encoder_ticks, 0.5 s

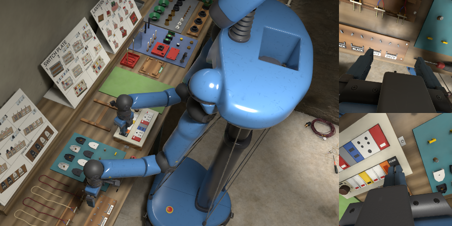R joints -40 16 88 0 -104 -120, 427 78 88, 0 0 -100, 34 94 0, 5. L joints 37 10 104 0 -114 -36, 405 457 127, 0 0 -100, 0 -100 0, 94. Torso joints 762. Base. Camera 84 985 1508, 9 -61 -79, -95 -28 11
1591,2232,3053,2048,861,682,5,2464,2161,3232,2049,752,1633,94,762,0,0,2048

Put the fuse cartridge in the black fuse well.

1592,2229,3035,2048,881,681,6,2464,2161,3232,2049,752,1633,94,762,0,0,2048
